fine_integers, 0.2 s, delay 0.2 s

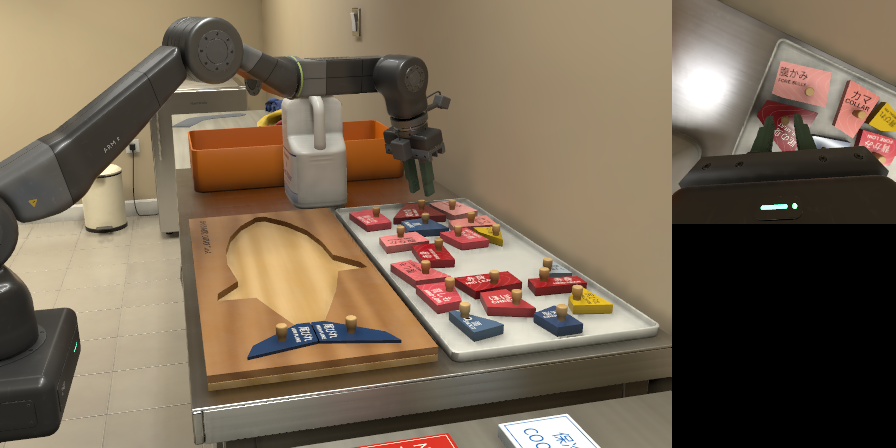R 807 274 63, 22 13 -97, 50 -86 0, 27. Base. Camera 372 -1033 417, 19 94 -30, 98 -20 -2
80696,27421,6282,-29459,-7949,-3834,2741,0,0,0

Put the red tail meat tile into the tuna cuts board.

80596,27207,5439,-29456,-7931,-3846,2742,5,6,0
